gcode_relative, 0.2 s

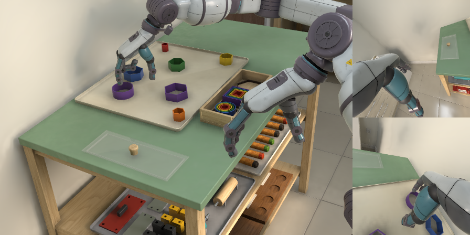R 934 -104 82, -1 0 -100, 91 42 -1, 60, tips 21 3 153, 22 113 155, 9 54 93. L 468 442 257, 0 0 -100, -94 -35 0, 119, tips 22 14 152, 30 -130 154, 6 -130 154. Base. Camera 435 1254 843, 22 -81 -54, -97 -22 -6

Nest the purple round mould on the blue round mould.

T1 G91 G1 X35.2 Y-9.4 Z-6.5 A-0.3 B-0.4 C0.4 S60.3
